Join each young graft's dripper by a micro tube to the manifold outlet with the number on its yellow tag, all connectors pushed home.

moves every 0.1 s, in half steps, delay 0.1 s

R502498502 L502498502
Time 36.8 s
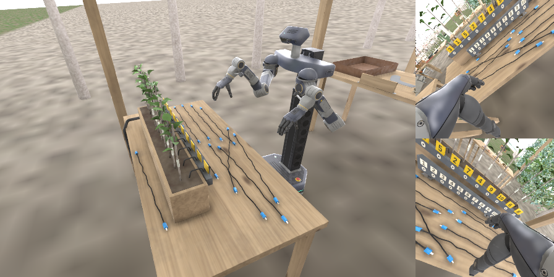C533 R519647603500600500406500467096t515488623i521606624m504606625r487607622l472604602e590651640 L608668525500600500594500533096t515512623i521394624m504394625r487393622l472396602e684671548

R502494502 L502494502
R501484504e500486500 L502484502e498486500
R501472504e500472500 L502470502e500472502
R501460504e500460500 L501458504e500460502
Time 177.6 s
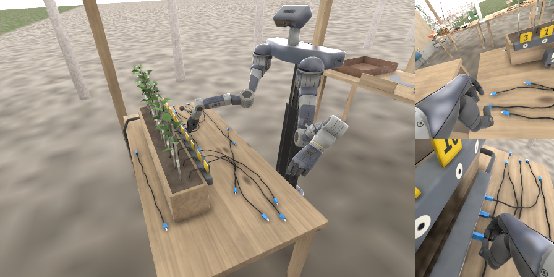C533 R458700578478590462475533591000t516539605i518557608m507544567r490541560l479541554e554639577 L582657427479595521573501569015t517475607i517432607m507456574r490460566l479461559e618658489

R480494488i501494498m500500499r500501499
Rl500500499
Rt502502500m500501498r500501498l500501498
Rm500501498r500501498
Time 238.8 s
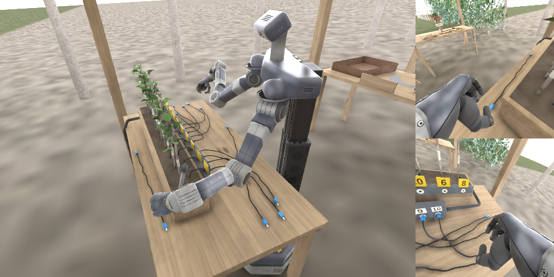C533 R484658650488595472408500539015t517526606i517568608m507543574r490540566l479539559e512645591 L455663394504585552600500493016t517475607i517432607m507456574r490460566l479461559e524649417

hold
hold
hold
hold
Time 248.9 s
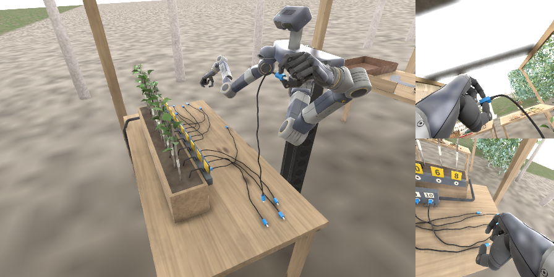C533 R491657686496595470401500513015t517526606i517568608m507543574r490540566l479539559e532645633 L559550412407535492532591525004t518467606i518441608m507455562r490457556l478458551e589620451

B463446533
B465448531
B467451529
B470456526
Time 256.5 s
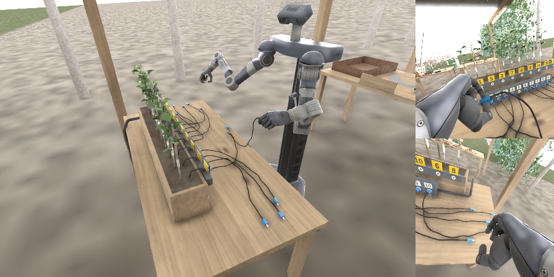C533 R489658707501595470400500496015t517526606i517568608m507543574r490540566l479539559e539645665 L563643487449578536585539536003t519467606i518442608m507455562r490457556l478458551e630665529

L518590459512498472500
L517592463512500472500
L514588468509500473500
L510554480505500483500
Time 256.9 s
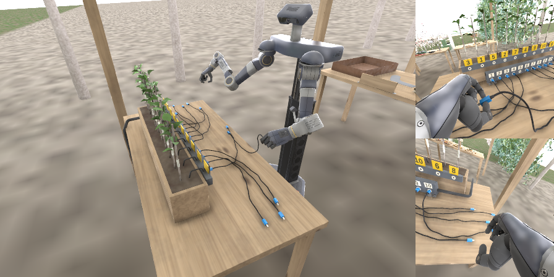C533 R489658707501595470400500496015t517526606i517568608m507543574r490540566l479539559e539645665 L567664479466584543591517538003t519467606i518442608m507455562r490457556l478458551e631664527

hold
Lt500491495i502511493
Lt500495498i502507496
Lt500497498i501506496
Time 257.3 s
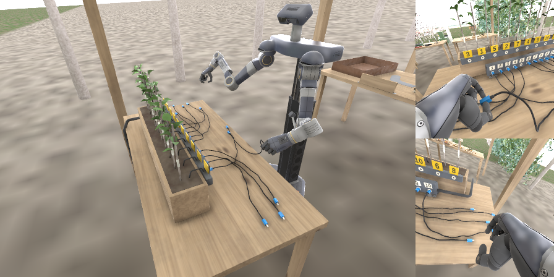C533 R489658707501595470400500496015t517526606i517568608m507543574r490540566l479539559e539645665 L567666478469584544591514539003t519467606i518442608m507455562r490457556l478458551e631663526

L502500502
L502502500
L506532489503500493500i501506497
L510570478507500483500
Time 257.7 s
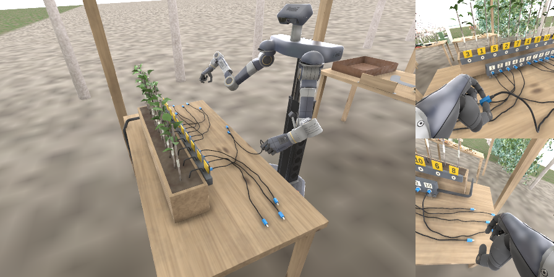C533 R489658707501595470400500496015t517526606i517568608m507543574r490540566l479539559e539645665 L568671476472585545592509539003t519467606i518442608m507455562r490457556l478458551e631663526

L511590476507500483500e508494491
L510592478505500487500t500495497i502508495
L512590482t500493497i502509495
L509586485500498498500t500492496i502510494
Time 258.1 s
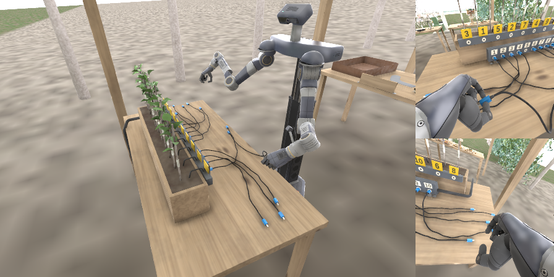C533 R489658707501595470400500496015t517526606i517568608m507543574r490540566l479539559e539644665 L570691471479585548592500539003t519467606i519442608m507455562r490457556l478458551e632662525

L508580489t500490495i502512493
L506574491t500489494i502513492
L506564491
L506550491
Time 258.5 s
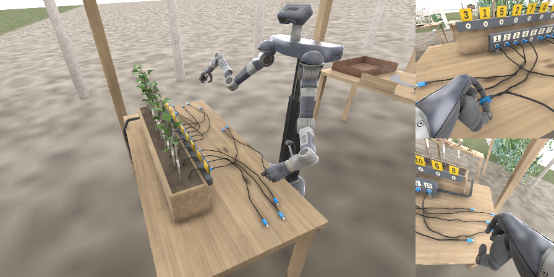C533 R489658707501595470400500496015t517526606i517568608m507543574r490540566l479539559e539644665 L571707469479585549592500539003t517467606i525442608m507455562r490457556l478458551e632662525

L505536493t502490494i497512492
L505526495t502494496i494508495
L503516496t503496497i494506496
L502510498
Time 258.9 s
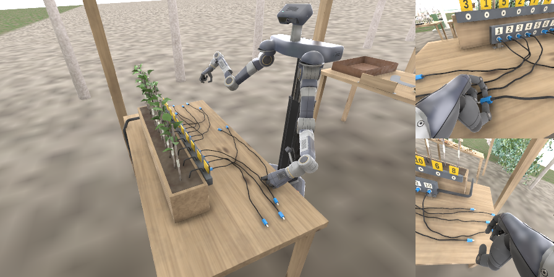C533 R489658707501595470400500496015t517526606i517568608m507543574r490540566l479539559e539644665 L571712468479585548592501539003t518467606i520442608m507455562r490457556l478458551e631661523

Lt502495497
Lt501493496
L504506501t500492496i501509496
Lt500491495i501510495
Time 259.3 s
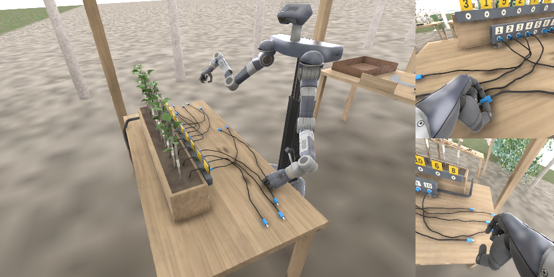C533 R489658707501595470400500496015t517526606i517568608m507543574r490540566l479539559e539644665 L571712468479585548592501539003t520467606i518442607m507455562r490457556l478458551e631661523

Lt500491496
Lt500496498i501504498
Lt500501500i501500500
Lt500502500i500498500
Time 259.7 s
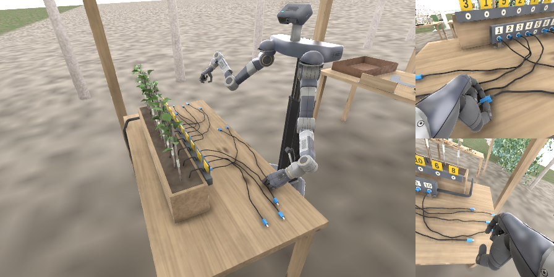C533 R489658707501595470400500496015t517526606i517568608m507543574r490540566l479539559e539644665 L571712468479585548592501539004t520467606i519441607m507455562r490457556l478458551e631661523

Lt500504500i500497500
Lt500504500i499496500
Lt498510501i498489500m500501504r500502503l500502502
Lt498507501i498488501m500501506r500501503l501502503
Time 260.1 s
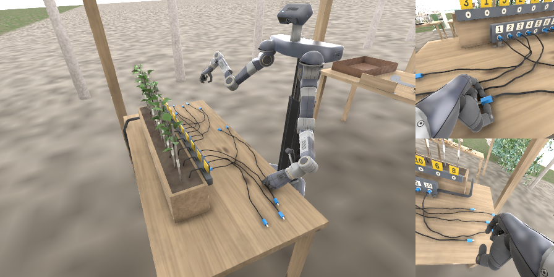C533 R489658707501595470400500496015t517526606i517568608m507543574r490540566l479539559e539644665 L572713468479585548592500539011t520473606i518437606m507456563r490457557l478459551e632661523

Lt498504500i498488501r500502507l501502506
Li499492501m499500506
L500496500t499499499m499500506r500500504
L502482500i499497500m500500506r500501504l500500503
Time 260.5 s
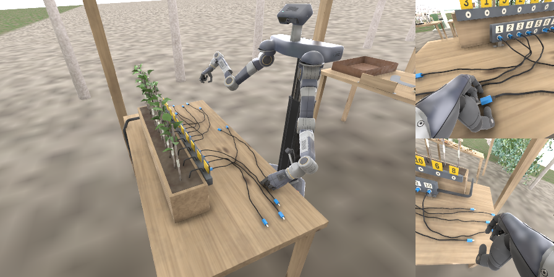C533 R489658707501595470400500496015t517526606i517568608m507543574r490540566l479539559e539644665 L572713468479585548592500540021t518477607i516424608m506456571r490459563l479461557e631661523

L502462500t500492498i501508498m500500502r500501501l500500501
L502452500t501483495i503518494m500500497r500500499l500500499
L502450502t500501500i501504500m500500501r500500501l500500501
L502466502i499498502
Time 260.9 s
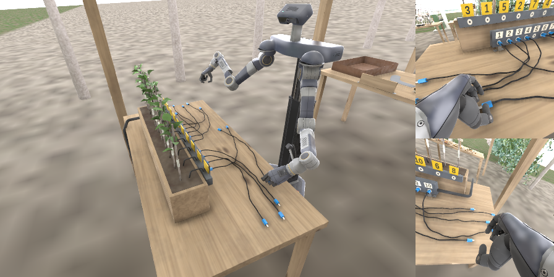C533 R489658707501595470400500496015t517526606i517568608m507543574r490540566l479539559e539644665 L572703468479585548592501540008t518469604i518434605m506457573r490460565l479461558e632661523

Lt499511503m500500502
Lm500500501
hold
L502498502t500499500i500502500
L499486526t500497499i500504499m500500499
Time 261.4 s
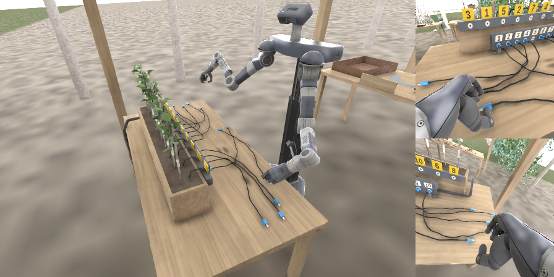C533 R489658707501595470400500496015t517526606i517568608m507543574r490540566l479539559e539644665 L572702468479585548592500539018t517477606i517430608m506457574r490460566l479461560e632661523

L493470556498498498500t500499500i500501500m500499500
L491458578498496498500t501495499i501504499m500500499r500500499l500500499
L489452589498494500500t500500501i500499501m500500501r499500500l501500500
L488452593498494500500
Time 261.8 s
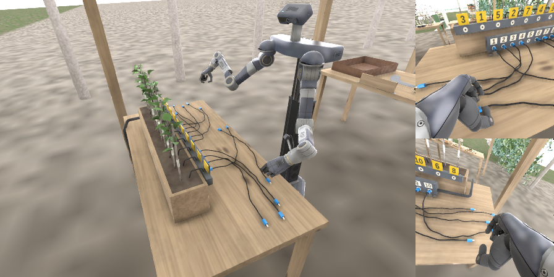C533 R489658707501595470400500496015t517526606i517568608m507543574r490540566l479539559e539644665 L570694483479586546591500542013t517473606i518433607m506456574r490460566l479461559e634669537

L486454591498496500500r500500501
L486462591498496498500t500501500
L488470593500496500500
L487478597500496500500
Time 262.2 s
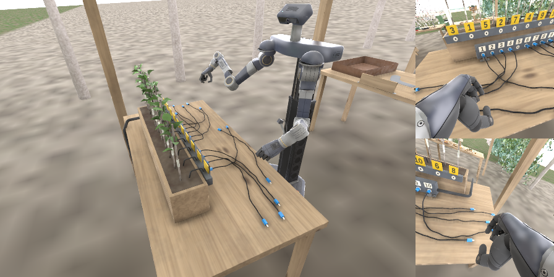C533 R489658707501595470400500496015t517526606i517568608m507543574r490540566l479539559e539644665 L567687501478587544589499546015t517475607i517431608m506457575r490460566l479461560e636674552

L487484599498494500500
L486490601498494500500
L488494602498496498500
L486496601498496498500
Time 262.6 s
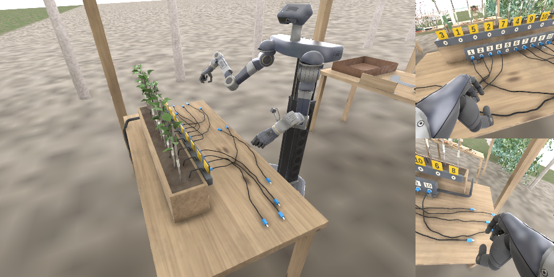C533 R489658707501595470400500496015t517526606i517568608m507543574r490540566l479539559e539644665 L563684523477588541587500550015t517475607i517431608m506457575r490460566l479461560e642676568

L487496599498496500500
L487496599498496500500
L486496601500494500500e540490548
L488496602500494500500e539488542
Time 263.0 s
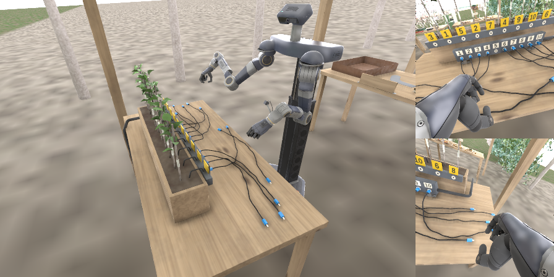C533 R489658707501595470400500496015t517526606i517568608m507543574r490540566l479539559e539645665 L560683548476589539585499553015t517475607i517431608m506457575r490460566l479461560e651674580

L489496600498494500500e537488528
L487496599498496498500e532490512
L487496599498496498500
L487494599498494500500
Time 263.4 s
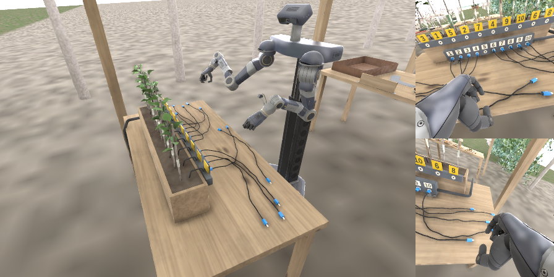C533 R489658708501595470400500496015t517526606i517568608m507543574r490540566l479539559e539644665 L556682570476590537583499556015t517475607i517431608m506457575r490460566l479461560e658672584

L489496600498494500500
L487496599498494500500
L485496599498494498500
L489496589
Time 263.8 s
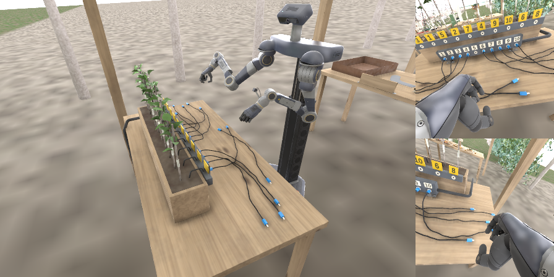C533 R489658707501595470400500496015t517526606i517568608m507543574r490540566l479539559e539645665 L553681590475591534580500560015t517475607i517431608m506457575r490460566l479461560e653674573

R502498498 L492500572498496498500e378506383
L493500566e362490402
L491494576500496500500
L490494586500494500500
